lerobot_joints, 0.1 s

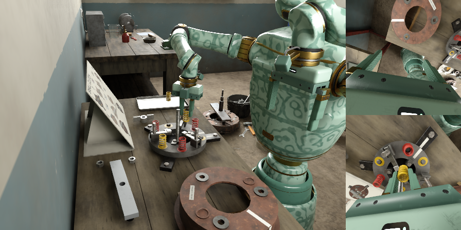R joints 115 47 -106 122 -116 95 6, 432 -184 130, 1 0 -100, -64 77 -1, 26. L joints 139 58 -98 115 164 -129 105, 416 268 323, 0 0 -100, 0 -100 0, 110. Torso joints 247. Base. Camera 907 631 582, -41 -80 -44, -90 45 2
{"right_j1.pos": 114.6, "right_j2.pos": 46.6, "right_j3.pos": -106.1, "right_j4.pos": 122.5, "right_j5.pos": -115.6, "right_j6.pos": 95.2, "right_j7.pos": 5.9, "right_grip.pos": 24, "left_j1.pos": 138.6, "left_j2.pos": 58.0, "left_j3.pos": -98.2, "left_j4.pos": 114.8, "left_j5.pos": 163.8, "left_j6.pos": -128.8, "left_j7.pos": 104.8, "left_grip.pos": 100, "t1.pos": 246.5, "forward.pos": 0.0, "left.pos": 0.0, "turn_left.pos": 0.0}

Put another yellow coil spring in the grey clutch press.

{"right_j1.pos": 111.6, "right_j2.pos": 40.4, "right_j3.pos": -104.2, "right_j4.pos": 125.2, "right_j5.pos": -117.4, "right_j6.pos": 94.5, "right_j7.pos": 15.6, "right_grip.pos": 0, "left_j1.pos": 138.5, "left_j2.pos": 58.0, "left_j3.pos": -98.1, "left_j4.pos": 114.8, "left_j5.pos": 163.7, "left_j6.pos": -128.8, "left_j7.pos": 104.8, "left_grip.pos": 100, "t1.pos": 246.5, "forward.pos": 0.0, "left.pos": 0.0, "turn_left.pos": 0.0}
